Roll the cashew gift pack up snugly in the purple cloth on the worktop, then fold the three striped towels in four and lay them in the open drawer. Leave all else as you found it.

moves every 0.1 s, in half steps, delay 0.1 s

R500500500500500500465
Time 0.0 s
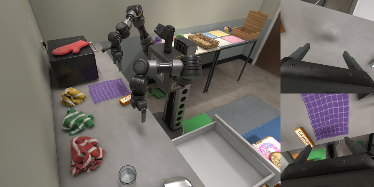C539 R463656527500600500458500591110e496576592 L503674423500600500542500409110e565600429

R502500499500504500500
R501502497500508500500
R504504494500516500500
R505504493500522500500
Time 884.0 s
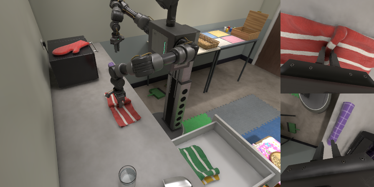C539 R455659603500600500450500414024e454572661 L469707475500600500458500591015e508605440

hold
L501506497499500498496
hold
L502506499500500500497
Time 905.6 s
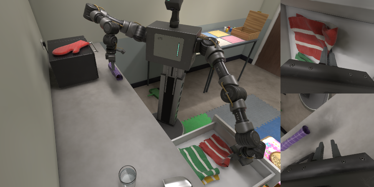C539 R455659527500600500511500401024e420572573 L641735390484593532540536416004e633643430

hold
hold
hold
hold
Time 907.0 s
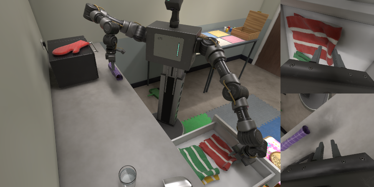C539 R455659527500600500511500401024e420572573 L643731386487596527541530414036e634639429

L505456488491500495500
L504454494494500496500
L499454498494500496500
L494456505494502496500
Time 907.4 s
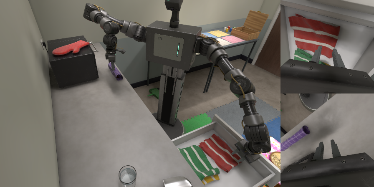C539 R455659527500600500511500401024e420572573 L644722384490597521542523412036e639630428

L491454509
L488456512496500497500
L487456513495500498500
L487456515495500498500
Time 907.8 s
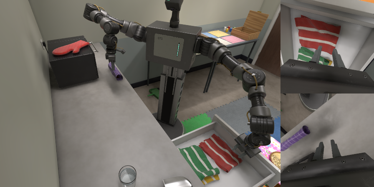C539 R455659527500600500511500401024e420572573 L642713385492598517542519411036e650620429

L487456515495500498500
L487458515
L487458513497500499500
L486460516497500499500e522466514
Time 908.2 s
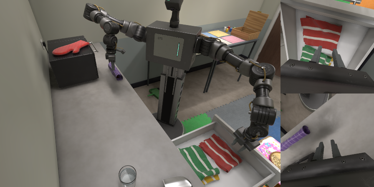C539 R455659527500600500511500401024e420572573 L640705388493599514542516411036e659614433

L485462519496500497500e526464512
L480464523496500497500e524468513
L478466524496500497500e524478513
L476466523497500499500e519480511
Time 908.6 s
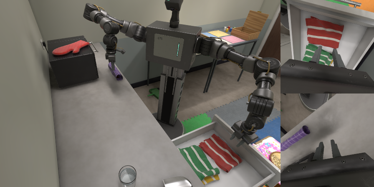C539 R455659527500600500511500401024e420572573 L636697392495599511543512410036e664607435

L476468523497500499500e517474512
L478470524497500499500e512472510
L477468525496500497500
L478470524
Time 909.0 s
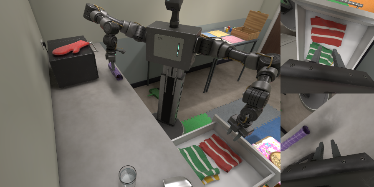C539 R455659527500600500511500401024e420572573 L631690397496600508543509410036e668603438

L481476520497500499500
L485480514e502484504
L489484510e502482504
L493490508499500498500e498488501
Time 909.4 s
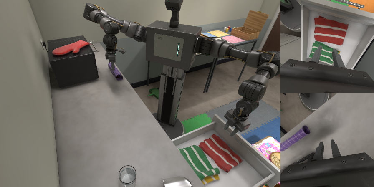C539 R455659527500600500511500401024e420572573 L628685400497600507543507410036e669600439

Le497494499
L498498501500500500500
hold
hold
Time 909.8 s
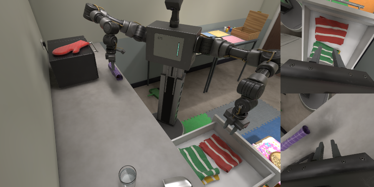C539 R455659527500600500511500401024e420572573 L627684401497600506543507410036e669598439

hold
hold
R500496500500500500540 L496494504500502500540
R500492500500500500540 L489486510497502499540
R500488500500500500540 L483476515497504499540
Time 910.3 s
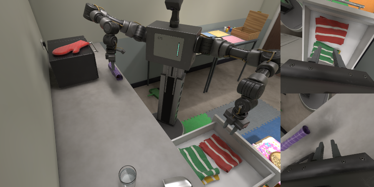C539 R455659527500600500511500401024e420572573 L626684402497600506542507410045e669598439

R500486500500500500540 L478470522497506499540
R501480502500500500540 L470460526497506499540e493468504
R499476503500500500540 L463454529497508499535e491458504
R498474501500500500540 L460450533497508499500e486456503
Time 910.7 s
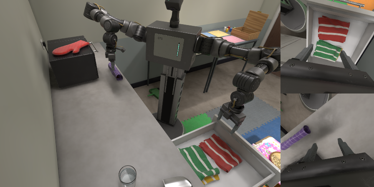C539 R456656527500600500511500401075e420570574 L621677406498600504539505408097e669594440

R500476500500500500527 L461450535499508498500e486456503
R500476500 L462448532497508499500e484458503
R500476500 L462450532497508499500e482458504
R500474500 L462450532497508499500e478452506
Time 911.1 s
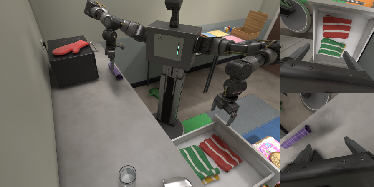C539 R455651527500600500511500401110e422568576 L614667412499600502534502406110e666586440

R500474500e512476512 L460450533497508499500e477450507
R500478500e514474511 L468456529499508498500e480460505
R500482500e513478509 L474464524500506500500e484472503
R502486499e508486507 L479474517500506500500
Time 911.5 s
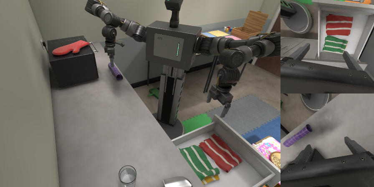C539 R455646527500600500511500401110e424564578 L607658419500600500529500404110e662577442

R502490499 L486482512
L492490506
hold
hold
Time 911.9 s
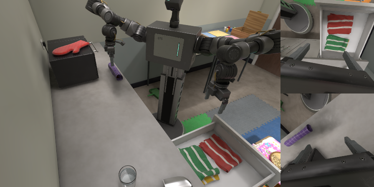C539 R455644527500600500511500401110e425562579 L604655421500600500527500404110e660574442

hold
hold
hold
hold
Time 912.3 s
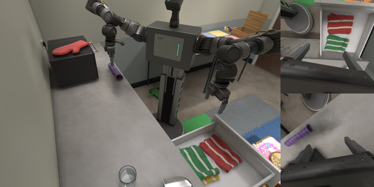C539 R455644527500600500511500401110e425562579 L604655421500600500527500404110e660574442

hold
hold
hold
hold
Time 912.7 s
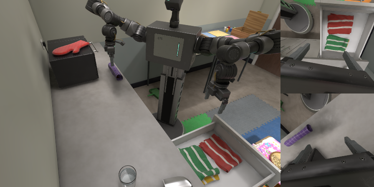C539 R455644527500600500511500401110e425562579 L604655421500600500527500404110e660574442

done
